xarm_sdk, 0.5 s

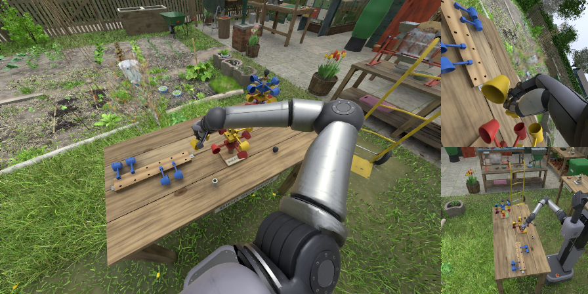R 520 -210 189, 8 -10 -99, 97 25 5, 1, tips 13 32 104, 21 45 106, 6 46 105, -8 36 47. Base. Head -33 50. Camera 115 -44 646, 54 -35 -77, -54 -84 0
arm.set_servo_cartesian([519.6, -210.3, 188.8, 177.2, 6.8, 103.9])
arm.set_gripper_position(12)
arm.move_thumb(13.0, 31.5, 104.4)
arm.move_index(20.8, 44.9, 105.6)
arm.move_middle(5.7, 45.5, 105.4)
arm.move_ring(-8.3, 35.8, 46.5)
base.move(0.0, 0.0, 0.0)
head.move(-33.0, 49.9)

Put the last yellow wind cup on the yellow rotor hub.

arm.set_servo_cartesian([506.3, -306.0, 194.2, 178.0, 7.8, 82.6])
arm.set_gripper_position(0)
arm.move_thumb(14.6, 45.5, 99.1)
arm.move_index(18.7, 37.5, 102.7)
arm.move_middle(4.9, 38.2, 101.9)
base.move(0.1, 0.0, 0.0)
head.move(-32.9, 49.9)
